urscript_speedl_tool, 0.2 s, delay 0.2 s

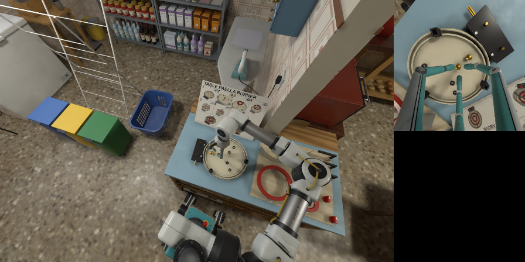R 128 909 344, 0 100 -1, -4 1 100, 27, tips 0 -20 199, 18 10 200, -17 10 199. Base. Camera 1797, 0 88 47, 100 0 0

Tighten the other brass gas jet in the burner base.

speedl(in_tool([-0.008, -0.005, 0.035, 0.00, 0.00, -0.51]), a=5)
rq_move(215)
set_thumb([0.000, 0.000, 0.000])
set_index([0.000, 0.000, 0.000])
set_middle([0.000, 0.000, 0.000])
set_base([0.000, 0.000, 0.00])
